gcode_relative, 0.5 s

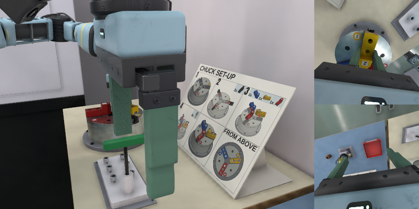R 312 -388 300, 0 0 -100, 0 100 0, 110. L 445 234 137, 1 0 -100, -86 -51 -1, 32. Base. Camera 255 -598 413, 34 89 -31, 93 -36 -2

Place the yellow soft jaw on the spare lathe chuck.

T2 G91 G1 X0.3 Y0.1 Z-16.2 A0.0 B0.0 C0.0 S1.2
